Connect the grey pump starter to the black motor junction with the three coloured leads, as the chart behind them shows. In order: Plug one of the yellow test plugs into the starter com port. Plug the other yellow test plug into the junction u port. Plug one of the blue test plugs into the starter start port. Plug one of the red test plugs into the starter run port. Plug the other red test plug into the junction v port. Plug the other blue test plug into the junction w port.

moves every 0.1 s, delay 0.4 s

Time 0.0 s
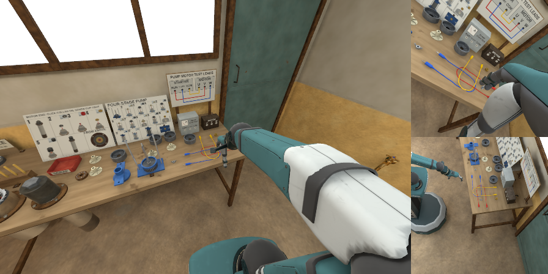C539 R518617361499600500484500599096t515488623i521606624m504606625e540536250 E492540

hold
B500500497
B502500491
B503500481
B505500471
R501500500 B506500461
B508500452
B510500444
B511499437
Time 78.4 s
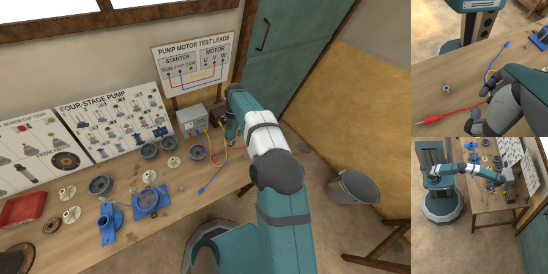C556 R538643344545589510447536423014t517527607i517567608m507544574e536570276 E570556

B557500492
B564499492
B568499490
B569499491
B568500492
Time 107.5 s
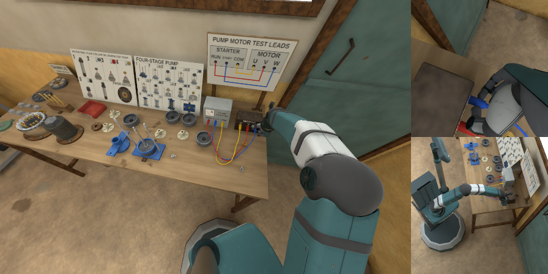C556 R567657368452571552572565477009t517529607i518561608m506545564e555559268 E570556

R465458486499494500500m500500502
R467462488499494500500
R473467491500495500500
R480475494500497500500
R485482495499498500500
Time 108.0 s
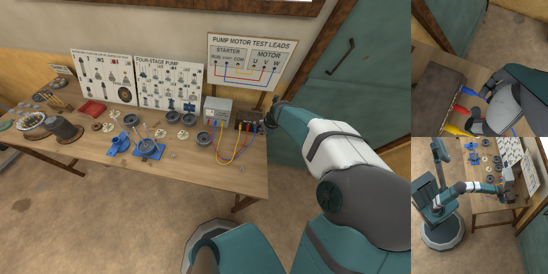C556 R562640361451571551573565479013t517528607i518567608m506544573e552549258 E570556

R491490498
R496497499500499500500
R499500500
hold
hold
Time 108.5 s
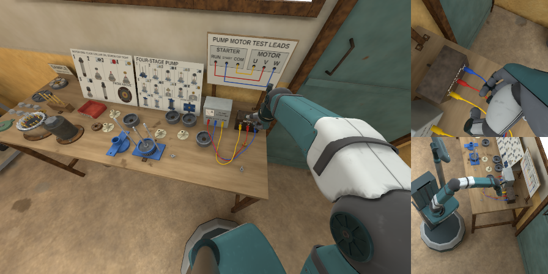C556 R550625356447571547574565484014t518527606i518568608m506544574e547542249 E570556

hold
hold
hold
hold
hold
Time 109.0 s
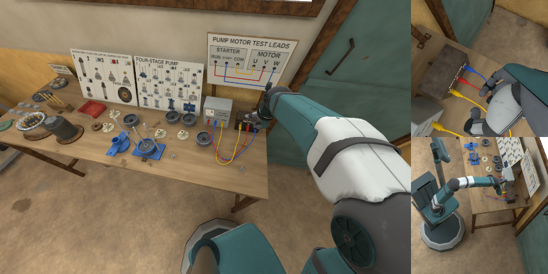C556 R549624356447571546574565484014t518527606i518568608m506544574e546542249 E570556

hold
hold
hold
hold
hold
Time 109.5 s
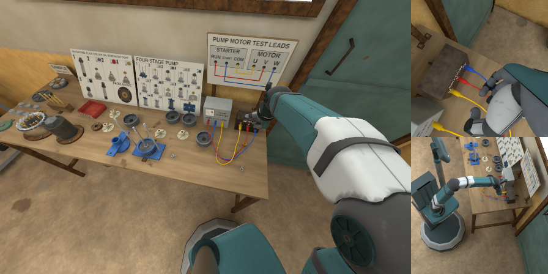C556 R549624356447571546574565484014t518527606i518568608m506544574e546542249 E570556

done
